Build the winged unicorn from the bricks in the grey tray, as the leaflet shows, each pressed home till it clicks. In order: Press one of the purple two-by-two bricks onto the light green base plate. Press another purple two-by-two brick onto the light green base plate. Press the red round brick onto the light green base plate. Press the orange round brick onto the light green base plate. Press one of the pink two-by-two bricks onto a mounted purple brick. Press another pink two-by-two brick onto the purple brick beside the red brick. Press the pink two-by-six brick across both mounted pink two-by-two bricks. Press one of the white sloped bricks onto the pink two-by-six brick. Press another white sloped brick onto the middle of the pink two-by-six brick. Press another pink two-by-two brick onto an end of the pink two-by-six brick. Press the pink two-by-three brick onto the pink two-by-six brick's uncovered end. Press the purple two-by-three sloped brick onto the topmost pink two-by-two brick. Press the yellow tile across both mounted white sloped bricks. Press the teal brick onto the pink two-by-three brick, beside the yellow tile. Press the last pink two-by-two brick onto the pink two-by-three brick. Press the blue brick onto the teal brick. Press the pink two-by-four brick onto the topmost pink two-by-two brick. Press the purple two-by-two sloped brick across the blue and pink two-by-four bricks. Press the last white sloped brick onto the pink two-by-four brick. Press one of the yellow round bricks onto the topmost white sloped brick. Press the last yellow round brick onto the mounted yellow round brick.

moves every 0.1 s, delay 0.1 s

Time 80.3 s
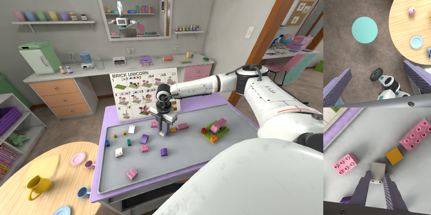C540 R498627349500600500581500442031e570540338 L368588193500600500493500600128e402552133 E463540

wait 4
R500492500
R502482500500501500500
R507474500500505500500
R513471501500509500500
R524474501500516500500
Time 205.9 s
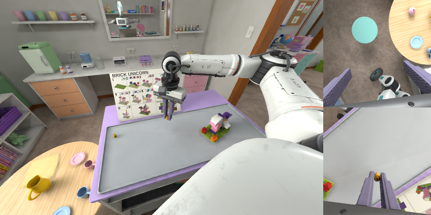C540 R511594349499600501413499549015e588531329 L368588193500600500493500600128e402552133 E463540

R568482501499497499500
R568483501499496498500
R568484501500496498500
R566486501500497499500
R558490501500497499500
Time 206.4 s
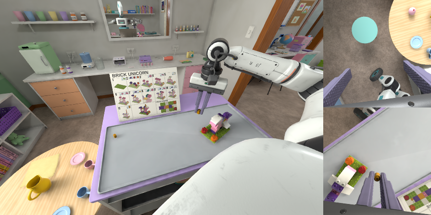C540 R547585349499600501410499543015e611537308 L368588193500600500493500600128e402552133 E463540

R547494501
R530497501499499499500
R515499501
R506500500
R502500500
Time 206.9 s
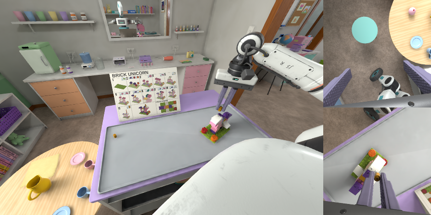C540 R565583350500600500409500541015e616540300 L368588193500600500493500600128e402552133 E463540

hold
hold
hold
R501505501
R501510501
R501513501
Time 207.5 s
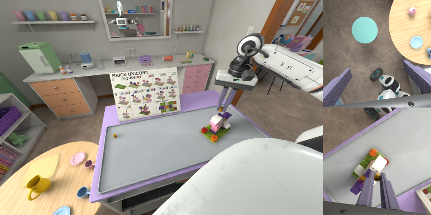C540 R566585350500600500409500541015e616540299 L368588193500600500493500600128e402552133 E463540

R500513501
R500511500
R500508500
R500506500
R500505500
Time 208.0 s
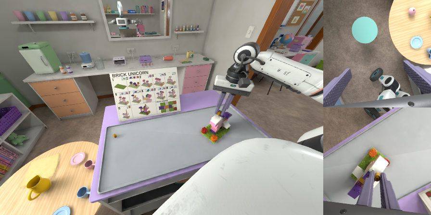C540 R566590350500600500409500541015e617540298 L368588193500600500493500600128e402552133 E463540

R500504500
hold
R501502500
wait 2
R501503500
R501504500
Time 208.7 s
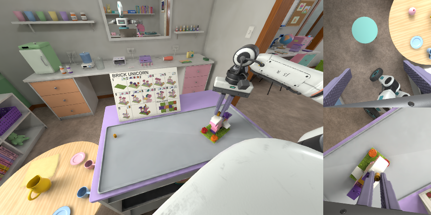C540 R566591350500600500409500541015e617540297 L368588193500600500493500600128e402552133 E463540

R501504501
R501504501
hold
hold
R501502500
R500501500500500500510
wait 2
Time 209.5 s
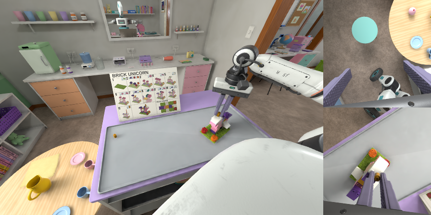C540 R566592350500600500409500541015e617540297 L368588193500600500493500600128e402552133 E463540

hold
hold
hold
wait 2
R500491500
R499481500500500500505
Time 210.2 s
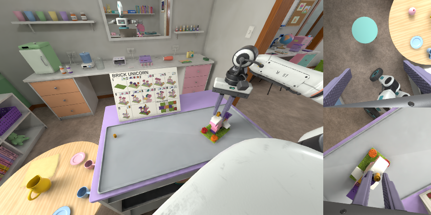C540 R566592350500600500409500541025e617540297 L368588193500600500493500600128e402552133 E463540

R495475500
R487475499
R473484499
R459494498500499500500
R447504498
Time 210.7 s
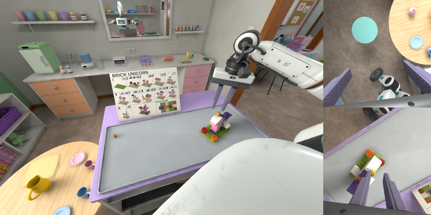C540 R559581350500600500409500541030e613538304 L368588193500600500493500600128e402552133 E463540

R439510497500499500500
R436512496e465485537
R436513496500499500500e461484536
R437513497e455486535
R437514498500499501500e451491532
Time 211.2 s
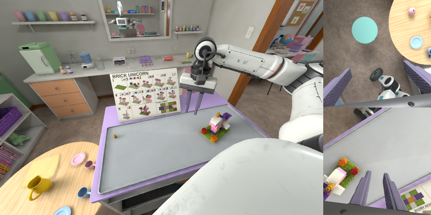C540 R527587348501600500408501539030e596532323 L368589193500600500493500600128e402552132 E463540

R436514497e449493528
R436514497e446495524
R436515497
R436516498501499501500
R436517498
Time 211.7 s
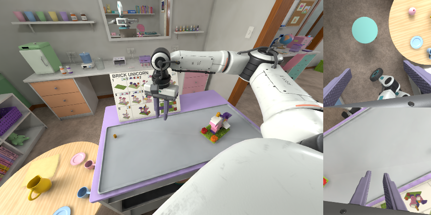C540 R489595346501600499407501538030e560528340 L368588193500600500493500600128e402552133 E463540

R436517498500499501500
R436517498500499501500
R436517498
R437518499501499501500
R439519499
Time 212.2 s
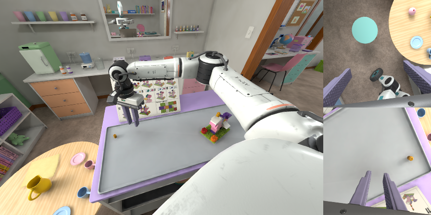C540 R454604344501600499407501536030e525533338 L368588193500600500493500600128e402552133 E463540

R448525499
R459529500
R474524502
R487515503501499501500
hold
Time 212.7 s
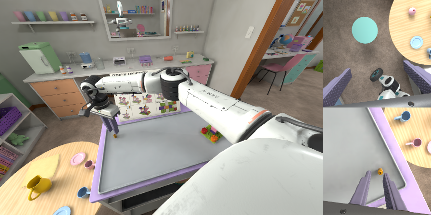C540 R433616342501600499407501536030e505540329 L368589193500600500493500600128e402552133 E463540

R499501502501500501500
R500500501
hold
R501501501
R500507501
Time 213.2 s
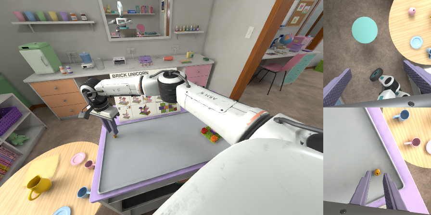C540 R431618343500600500406500535030e504541328 L368589193500600500493500600128e402552133 E463540

R500515501
R500519500
R500519500
R500515500
R500510500
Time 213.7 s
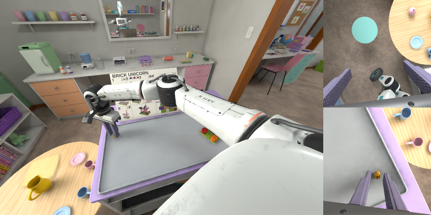C540 R432626343500600500406500535030e503545327 L368588193500600500493500600128e402552133 E463540

R500504501
hold
R500500500
R500500500500500500470
hold
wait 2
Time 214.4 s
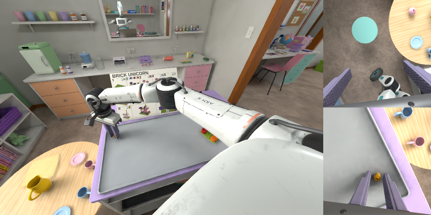C540 R431628343500600500406500535020e503546327 L368588193500600500493500600128e402552133 E463540

hold
hold
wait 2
R502490500
R505480500
R516471501500499500500
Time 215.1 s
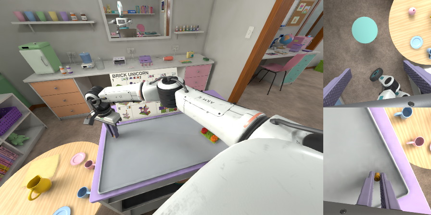C540 R432623343500600500406500535015e505544329 L368589193500600500493500600128e402552133 E463540

R530468501
R546469503499498500500e550477524 Le500499500
R558474503499497500500
R565477503499497499500
R567478503499497499500
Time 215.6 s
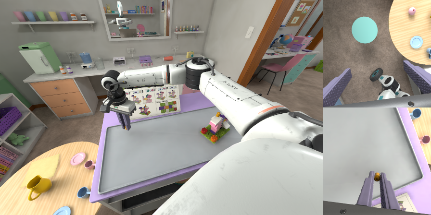C540 R454610344499600501405499532015e526535338 L368589193500600500493500600128e402552132 E463540

R567479503499497499500
R568480503499497499500
R568480503499497499500
R568480503499497498500
R567481503499497498500
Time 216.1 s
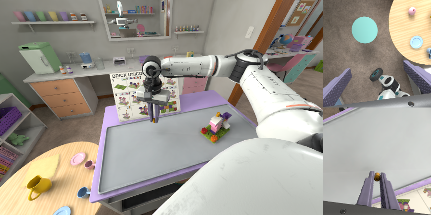C540 R494597346499600501403499526015e569530338 L368589193500600500493500600128e402552132 E463540

R567482503499497499500
R567482503500497499500
R567482504500497499500
R567484504499497499500
R568484503499497499500
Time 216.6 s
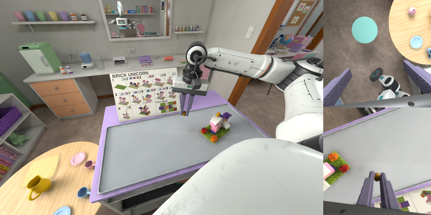C540 R530587348499600500402499521015e599533321 L368589193500600500493500600128e402552132 E463540

R567485503500497499500
R565486503500497499500
R557488503e519513470
R546490503499498499500
R530493502
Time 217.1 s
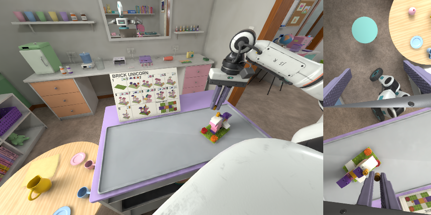C540 R562580350499600500401499516015e614540303 L368588193500600500493500600128e402552133 E463540

R515496501
R506498501
hold
hold
hold
hold
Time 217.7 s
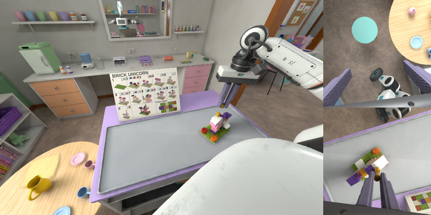C540 R566579350500600500401500516015e615540301 L368588193500600500493500600128e402552133 E463540

R499505500
R499510500
R500513500
R500514500
R501511500
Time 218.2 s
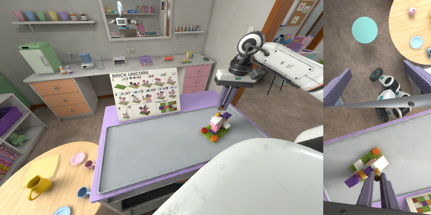C540 R565584350500600500401500516015e616540300 L368588193500600500493500600128e402552133 E463540

R500508500
R500506500
R500505500
R500504500
R501503500
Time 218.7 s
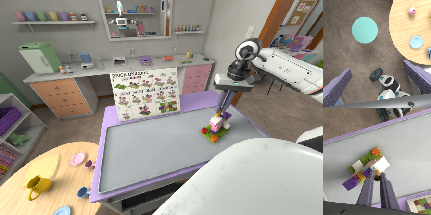C540 R566587350500600500401500516015e616540299 L368588193500600500493500600128e402552133 E463540

hold
hold
R501503500
R500504500
R501504500
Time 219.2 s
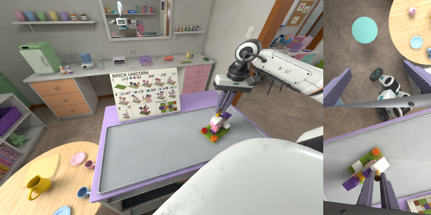C540 R566588350500600500401500516015e616540298 L368588193500600500493500600128e402552133 E463540

R501504501
hold
hold
R500502500
R500501500500500500510
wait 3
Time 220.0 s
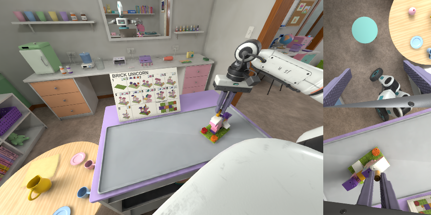C540 R566588350500600500401500516015e616540298 L368588193500600500493500600128e402552133 E463540

hold
hold
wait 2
R500491500
R499482500
R496473498
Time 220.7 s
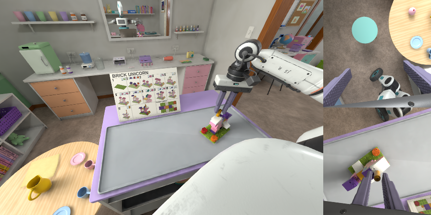C540 R566585350500600500401500516025e616540299 L368588193500600500493500600128e402551132 E463540

R492470494
R481477485
R470487477
R460493470
R454495466
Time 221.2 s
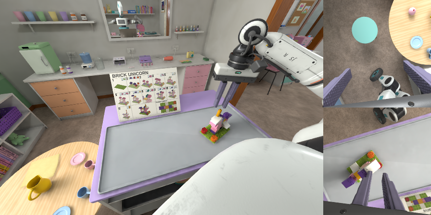C540 R555574342500600500401500516025e612537306 L368588193500600500493500600128e402551133 E463540

R452496464
R453498464
R459499469e476486525
R468500475e479486519
R480502485
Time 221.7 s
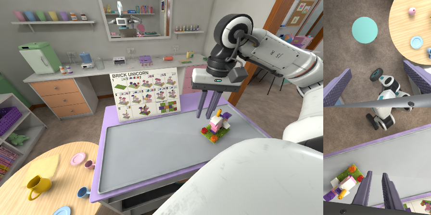C540 R533573326501600501401500516025e603532318 L368589193500600500493500600128e402552132 E463540

R490504493
hold
R499501499
R500500500500500500500
hold
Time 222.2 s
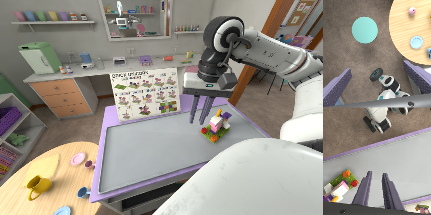C540 R528573321500600500401500516025e599530321 L368588193500600500493500600128e402552132 E463540

hold
R500500500
hold
hold
hold
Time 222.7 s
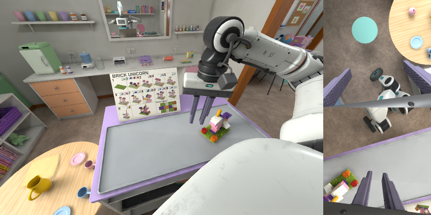C540 R528573321500600500401500516025e599530321 L368588193500600500493500600128e402552132 E463540

hold
hold
hold
hold
hold
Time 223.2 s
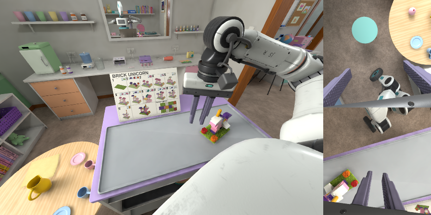C540 R528573321500600500401500516025e599530321 L368588193500600500493500600128e402552132 E463540

done
